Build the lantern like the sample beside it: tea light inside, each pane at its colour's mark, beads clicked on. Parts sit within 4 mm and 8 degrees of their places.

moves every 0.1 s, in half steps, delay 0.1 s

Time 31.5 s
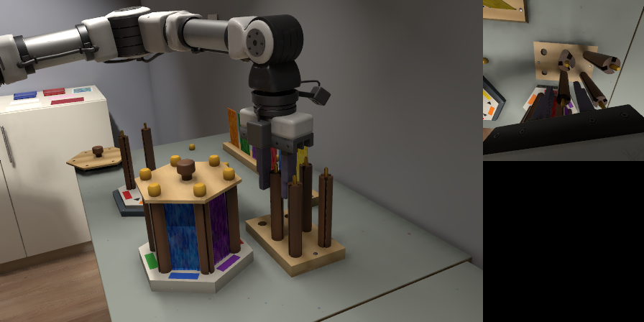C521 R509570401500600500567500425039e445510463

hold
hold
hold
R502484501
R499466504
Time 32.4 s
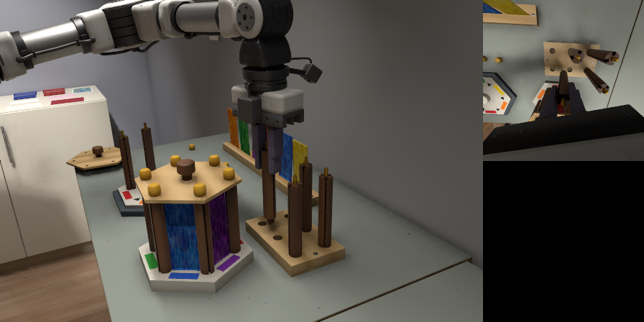C521 R504561408501600500564500423021e440505470

R437492586500510500500
R436496587499510502500
R437498586499510502500
R437500586499510502500
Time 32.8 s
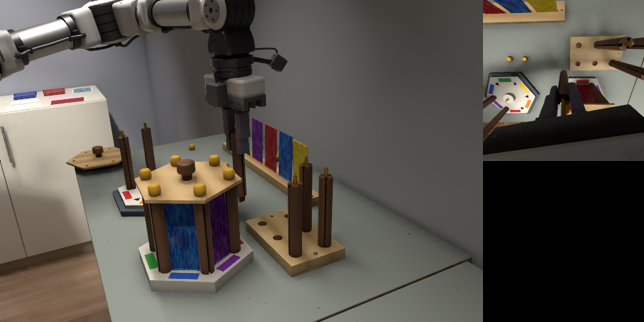C521 R493560424501600500559499419021e429504483

R437500586502510501500
R437498586502510501500
R437498586500510500500
R436498587500510500500
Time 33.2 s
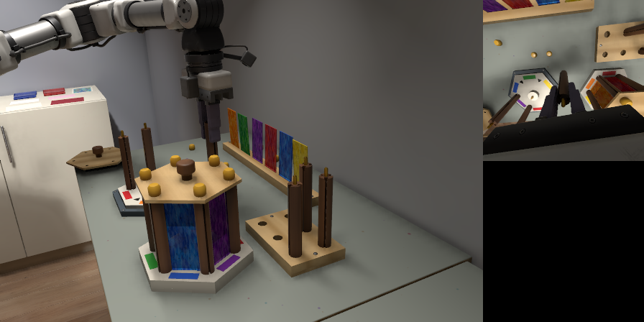C521 R479559442501600500552500415021e411504496

R436498587500510500500
R437498586501510503500
R437506586501510503500
R440516581500510500500
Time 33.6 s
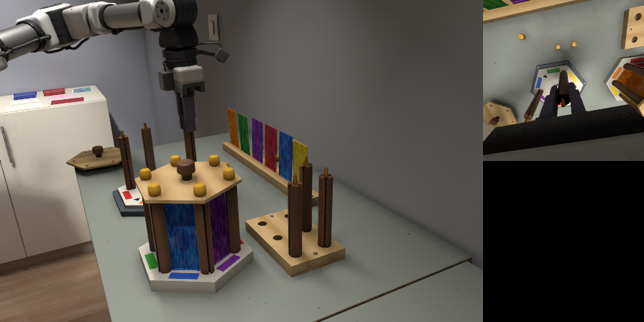C521 R466559460501600500546500411021e391506505

R456530560500508500500
R473538537500506500500
R489528514
R497510505
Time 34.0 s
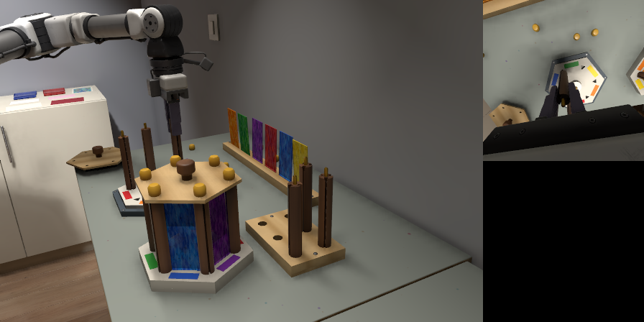C521 R458565471501600500541500409021e377510508

R500500500
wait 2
R499502502
R498506503
R498510503
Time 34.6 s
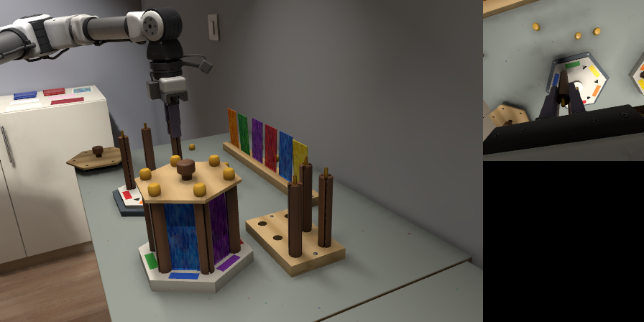C521 R458566471501600500541500409021e376511508

R500510500
R500510500
R500510500
R500510500
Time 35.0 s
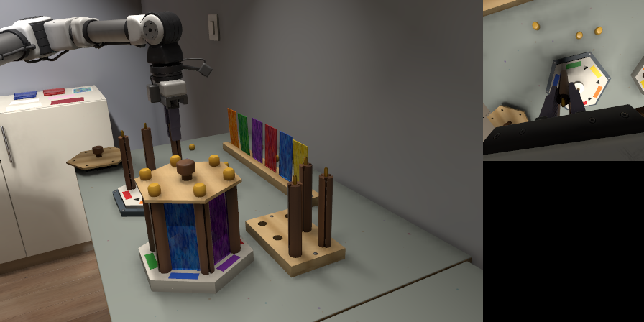C521 R458568471501600500541500409021e376512508

R500510500
R500510500
R500510500
hold
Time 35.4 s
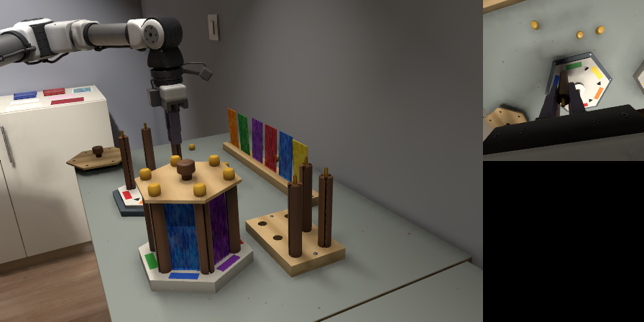C521 R458570471501600500541500409021e376513508

R500500500
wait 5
R500500500500500500518
hold
hold
hold
hold
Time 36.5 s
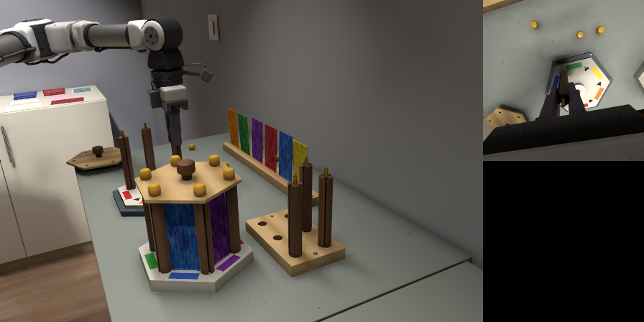C521 R458570471501600500541500409021e376513509

hold
hold
hold
R500480500
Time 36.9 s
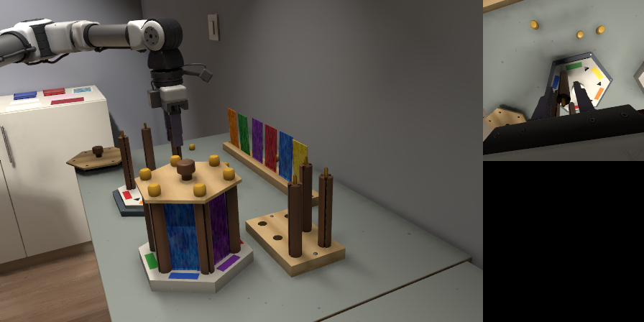C521 R458570471501600500541500409039e376513509

R500460500
R501444498
R504434498500498500500
R512418493500496500500
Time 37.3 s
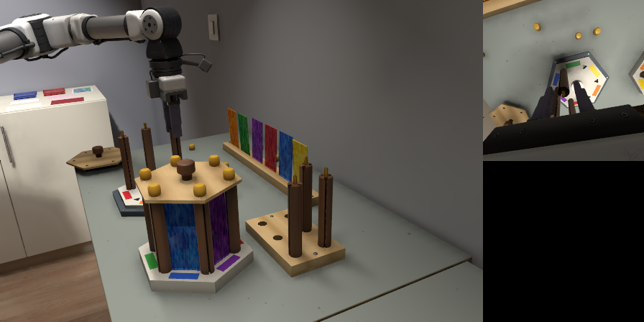C521 R458562471501600500541500409039e376508508

R523406486500494500500
R544410473500492500500
R562426464499492502500
R578456453499494502500
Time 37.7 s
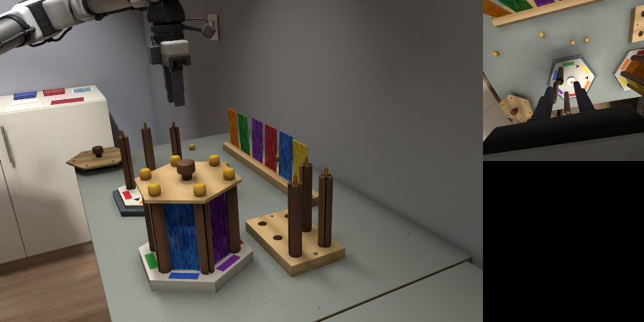C521 R462546468501600500545500411039e382500506

R588480445500494500500
R591500440501494498500
R591510437501492498500
R587516435500492500500
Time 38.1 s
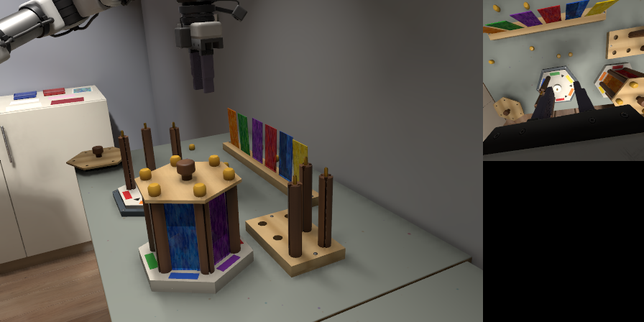C521 R480540458500600500549500413039e401496499

R584516430500494500500
R578514424500494500500
R573514421501494498500
R569514416501494498500
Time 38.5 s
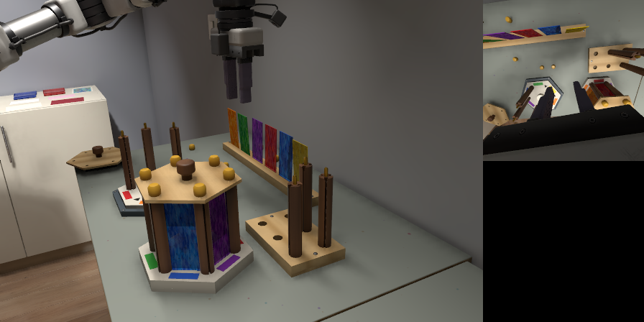C521 R499543441500600500554500416039e425496484

R564514413501494498500
R560514408500492500500
R557516408500492500500
R554522409500494500500
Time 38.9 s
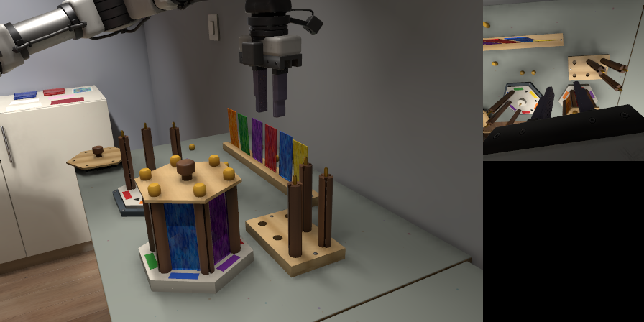C521 R511545425499600500557501418039e436497472

R551530414499494497500
R536542437499494497500
R520546465
R509532487
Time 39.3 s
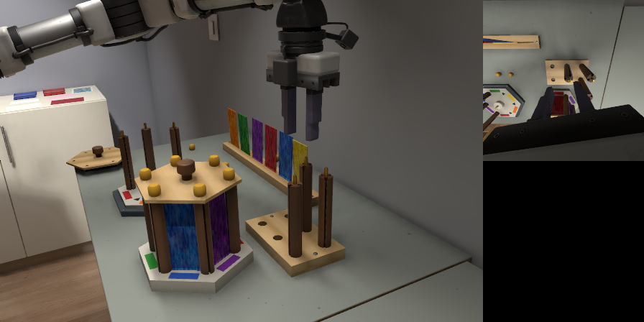C521 R521553408500600500561500421039e447502456

hold
R500500500500500500500
hold
R500504500500502500500
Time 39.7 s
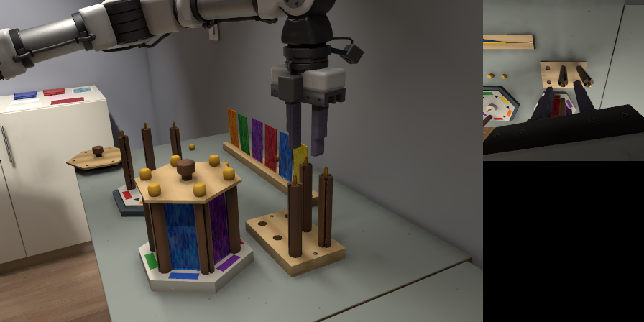C521 R522556407500600500562500421039e448503456

R499528502500510500500
R499556504500518500500
R501572503500516500500
R499568502
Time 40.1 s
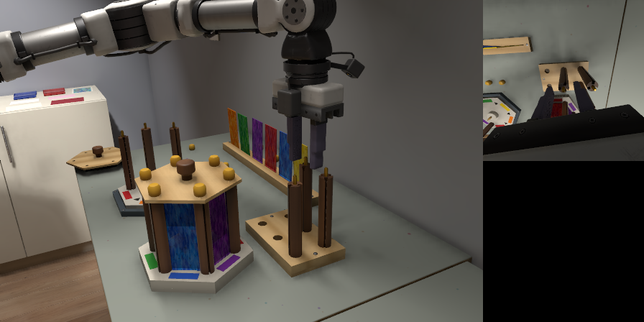C521 R522563407500600500555500416039e448506457

R498542499
hold
hold
R500500500500500500472
hold
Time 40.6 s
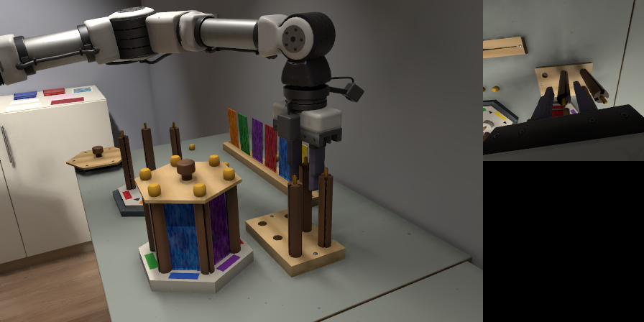C521 R522570407500600500554500416039e448511457

hold
hold
hold
hold
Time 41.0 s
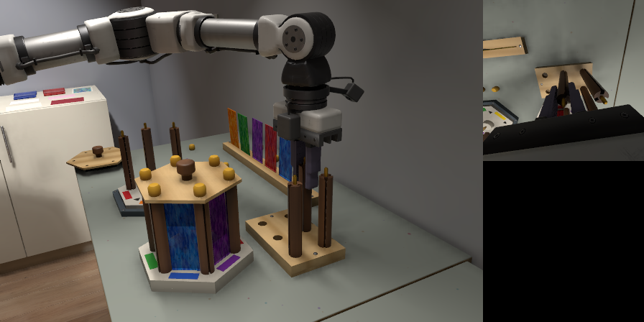C521 R522570407500600500554500416021e448511457

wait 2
R500482500
R496464502
R475452512
R449452524500502500500
R424466536500504500500
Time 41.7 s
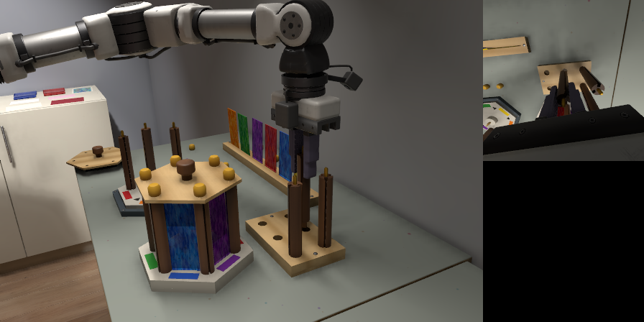C521 R520565408500600500553500416021e447507459

R408482543499506502500
R401494545
R398498546499504502500
R398498546499506502500
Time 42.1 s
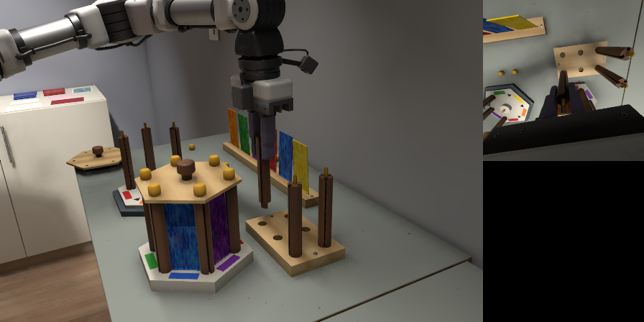C521 R502560416501600500551500414021e435503475

R397498548
R398498546499504502500
R398500546500506500500
R398500546
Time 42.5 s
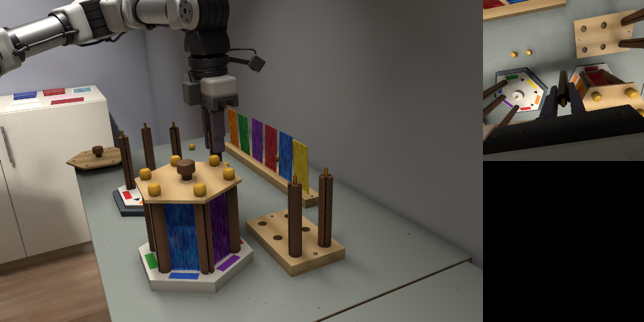C521 R479559427501600500548499412021e415501493

R398498546501504503500
R398498546501504503500
R398500546499506502500
R398506546499506502500
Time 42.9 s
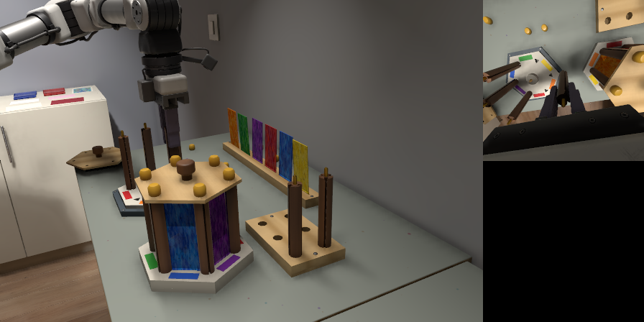C521 R458559436501600500545500411021e394502503

R404514545499504502500
R428528534500504500500
R455540521
R480530509
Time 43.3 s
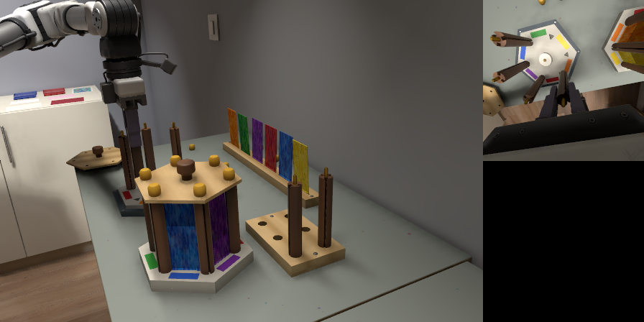C521 R442562444501600500542499409021e378505507

R493512503
hold
hold
hold
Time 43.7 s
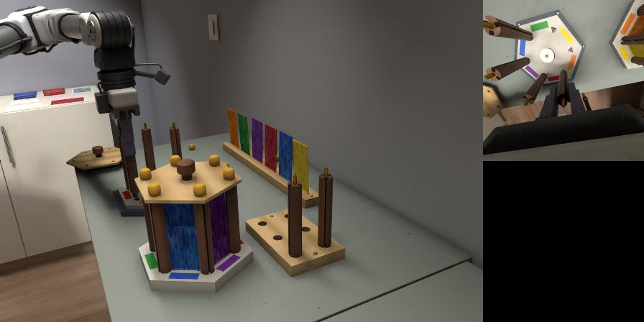C521 R439566445501600500542500409021e375507508

R503502499
R503506499
R501508498
R500510500
R500510500
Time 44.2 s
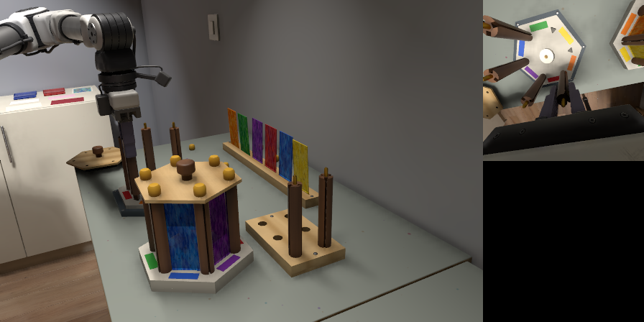C521 R439568445501600500542500409021e375507508

R500510500
R500510500
R500508500
R500508500
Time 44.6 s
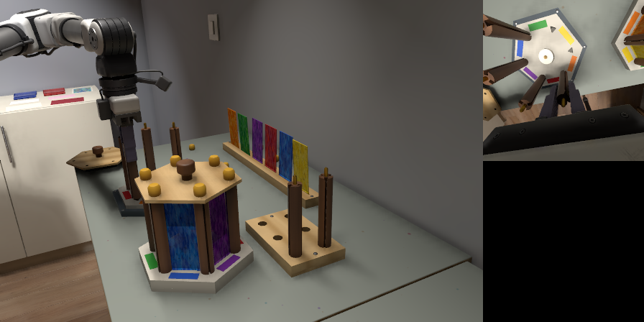C521 R439570445501600500542500409021e376508508

R500508500
R500506500
hold
hold
R500502500500500500518
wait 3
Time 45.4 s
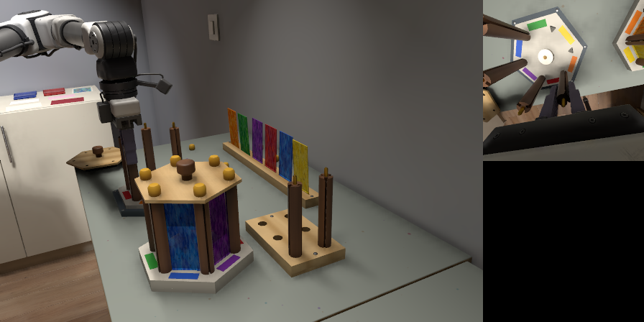C521 R439571445501600500542500409021e376509508

hold
hold
hold
hold
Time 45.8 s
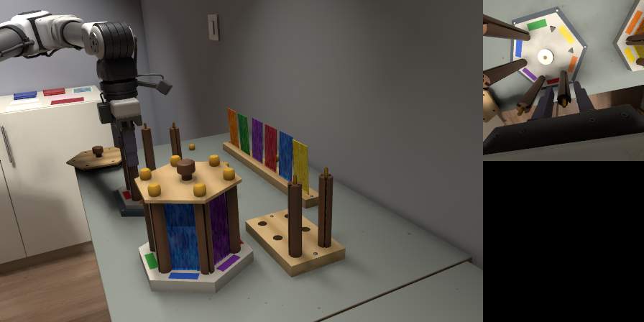C521 R439571445501600500542500409039e376509508

hold
hold
hold
hold
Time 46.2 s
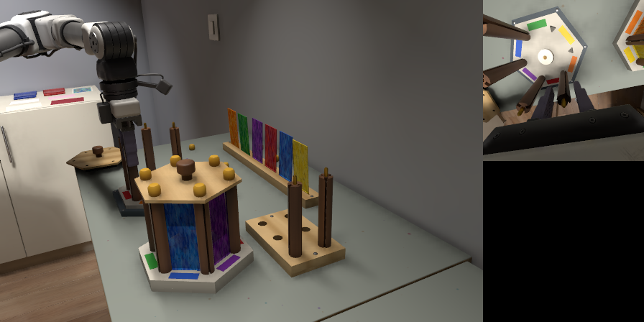C521 R439571445501600500542500409039e376509508

hold
R500480500
R500460500
R503444499500498500500
R506436499500496500500
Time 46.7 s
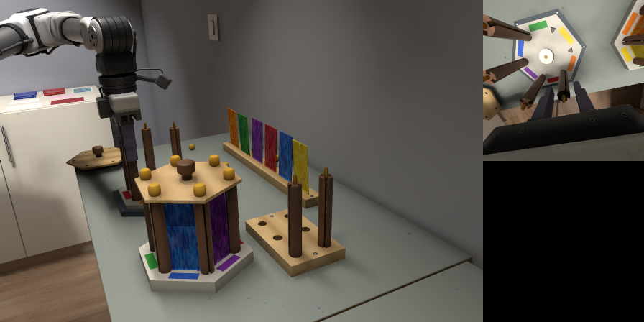C521 R439567445501600500542500409039e375507508

R520422491500490500500
R537414483500486500500
R563426472500484500500e567444474
R582446465500484500500
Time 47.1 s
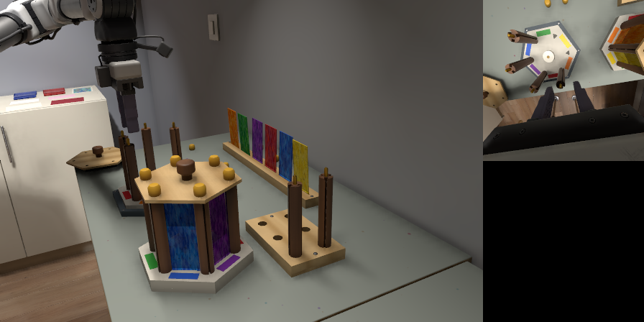C521 R445549442501600500548500413039e383496504

R596470460500484500500
R599488457500484500500
R599498455500482500500
R597502451500482500500
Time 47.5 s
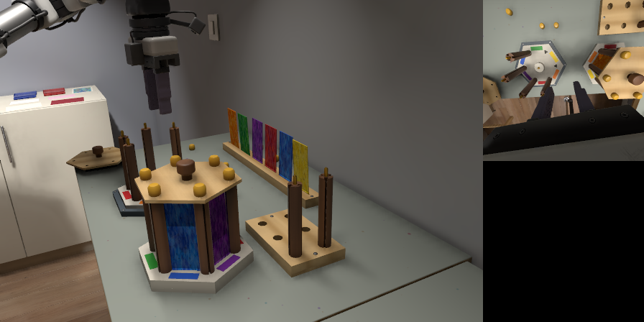C521 R464544434500600500558500419039e403490496

R595502445500484500500
R593504438501484498500
R589504434501484498500
R584504430501484498500
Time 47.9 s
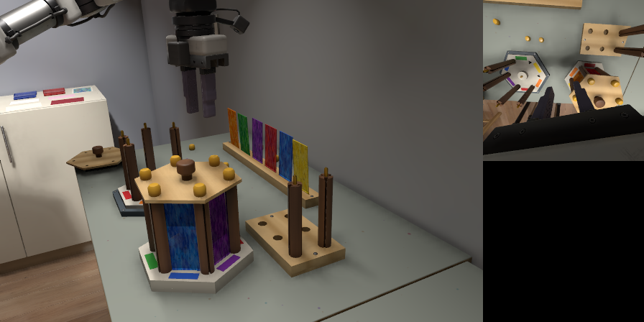C521 R481544424499600500567500426039e418489486

R581504426501484498500
R577504421501484498500
R574506419498484499500
R571512417498482499500
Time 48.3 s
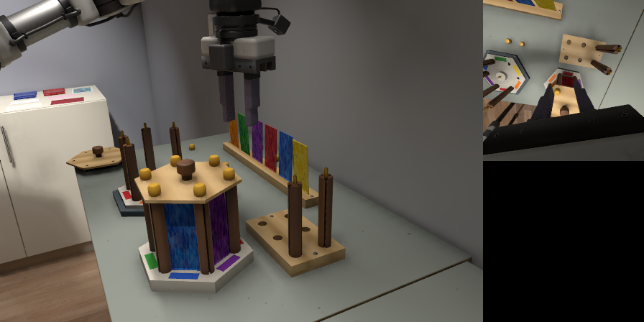C521 R498544409499600500575501434039e434490470

R568526420501482498500
R562540426501484498500
R543552449501488498500
R522556474501492498500
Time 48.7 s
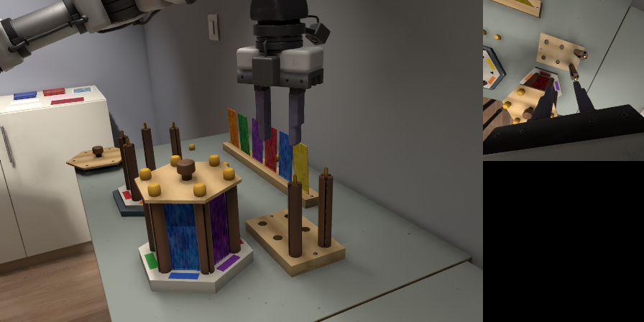C521 R513549390499600500583501444039e448495450

R509538494
R504516498498498499500
hold
hold
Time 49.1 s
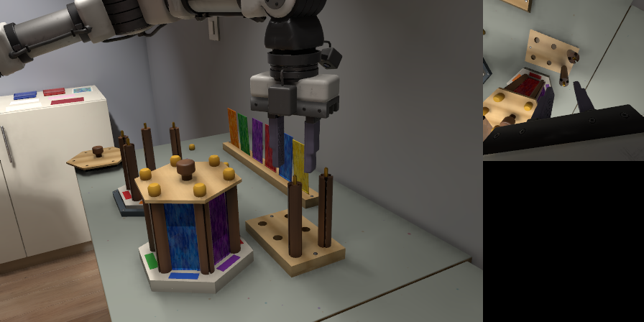C521 R515556388500600500585500447039e449498449

R501530503
R502560501500498500500
R502576501
R500568500
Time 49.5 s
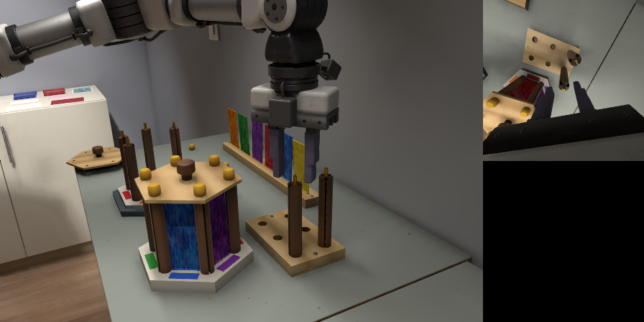C521 R515564389500600500585500448039e450503450

R500542500
hold
R498500499
R497500501501500498472
